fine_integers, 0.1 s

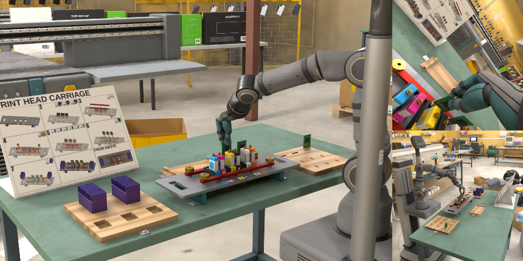R 469 135 959, 8 -11 -99, 99 -7 8, 0, tips 13 33 105, 21 42 105, 4 43 105. Base. Camera -693 1029 1390, 80 -54 -26, -56 -83 -1
46860,13538,95880,22000,20502,-316,0,1263,3326,10497,2141,4160,10512,392,4346,10546,0,0,0

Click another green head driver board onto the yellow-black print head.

46913,13600,95498,21955,20471,-459,0,1644,5238,9699,1701,3153,10036,413,3467,10068,-16,2,0
